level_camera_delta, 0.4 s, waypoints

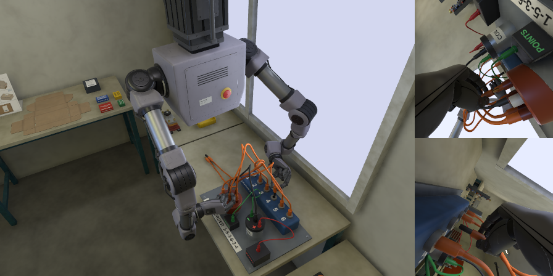R 256 1010 847, -54 13 -83, 83 -5 -55, 9, tips 15 32 124, 21 58 126, 5 55 125, -12 43 55, -28 40 51. L 31 999 799, 53 2 85, -84 11 53, 8, tips 15 -45 123, 22 -68 125, 5 -67 125, -12 -43 56, -28 -40 50. Base. Camera 1983, -4 64 77, 100 6 0

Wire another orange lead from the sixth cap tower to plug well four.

R500500500500500500491t503525491i499486495m500488494r500499501l500500500 L499504500501500499492t503481492i499511497m500509497r500501501l500501501
